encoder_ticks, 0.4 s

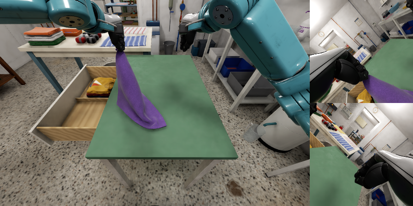R joints 90 25 -50 103 37 -91 46, 624 -105 1131, 37 5 -93, 92 14 37, 0, tips 14 38 124, 22 48 125, 4 49 124. L joints 137 36 -112 104 63 -56 75, 622 124 1130, 37 -5 -93, -92 12 -37, 0, tips 15 -40 124, 21 -46 124, 6 -50 125. Torso joints 241. Base. Head 0 46. Camera 176 0 1296, 70 0 -72, 0 -100 0
3076,2336,1484,3215,2470,1012,2571,0,14,38,124,22,48,125,4,49,124,3610,2452,773,3234,2760,1407,2898,0,15,-40,124,21,-46,124,6,-50,125,241,0,0,2048,2049,2570

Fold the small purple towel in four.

3080,2336,1485,3215,2469,1005,2574,0,14,41,123,22,49,125,4,49,124,3614,2452,771,3235,2757,1408,2902,0,19,-68,111,18,-29,116,5,-40,120,241,0,0,2048,2047,2569
